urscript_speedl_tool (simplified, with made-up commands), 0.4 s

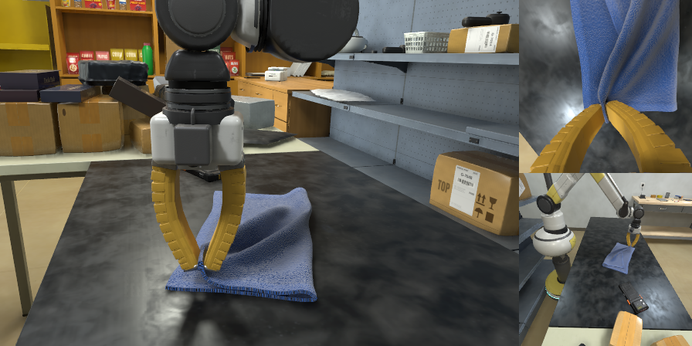R -58 221 388, 1 100 0, 100 -1 0, 3. Camera 248, 1 28 96, 100 -2 0

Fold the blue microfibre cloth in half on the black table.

speedl(in_tool([-0.002, -0.030, 0.021, 0.00, -0.01, 0.13]), a=5)
rq_move(246)
